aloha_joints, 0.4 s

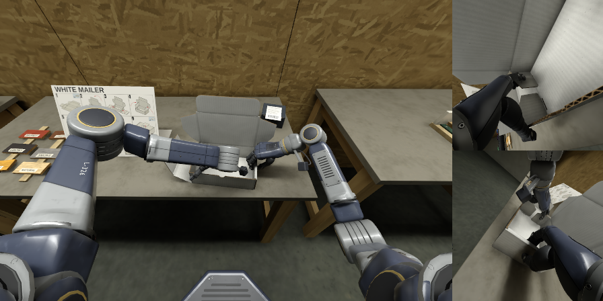R joints 37 42 -46 77 76 -87 -66, 512 -122 49, 5 21 -98, 14 97 21, 4, tips 16 43 122, 22 62 123, 6 62 123, -11 44 58, -22 42 51. L joints 8 88 -114 86 49 -95 74, 510 117 53, -6 62 -78, -100 -3 5, 96, tips 1 10 120, 28 -122 115, -2 -120 118, -14 -117 116, -28 -114 95. Torso joints 535. Base. Head 0 48. Camera 110 -1 595, 67 0 -74, 0 -100 0
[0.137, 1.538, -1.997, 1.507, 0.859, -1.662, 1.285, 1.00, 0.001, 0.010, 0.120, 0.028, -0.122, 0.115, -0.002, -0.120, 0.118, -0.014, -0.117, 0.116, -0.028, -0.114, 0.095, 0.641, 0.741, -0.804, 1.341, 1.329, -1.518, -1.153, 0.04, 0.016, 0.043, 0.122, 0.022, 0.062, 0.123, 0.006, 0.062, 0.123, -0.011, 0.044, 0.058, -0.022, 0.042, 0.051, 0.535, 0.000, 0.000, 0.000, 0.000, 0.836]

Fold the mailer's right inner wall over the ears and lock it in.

[0.130, 1.535, -1.998, 1.491, 0.865, -1.655, 1.270, 1.00, 0.002, 0.009, 0.120, 0.023, -0.118, 0.117, 0.002, -0.120, 0.119, -0.013, -0.118, 0.115, -0.028, -0.115, 0.095, 0.627, 0.716, -0.812, 1.278, 1.317, -1.490, -1.197, 0.00, 0.018, 0.067, 0.110, 0.022, 0.055, 0.121, 0.006, 0.055, 0.120, -0.011, 0.043, 0.056, -0.021, 0.042, 0.051, 0.534, 0.000, 0.000, 0.000, 0.001, 0.835]
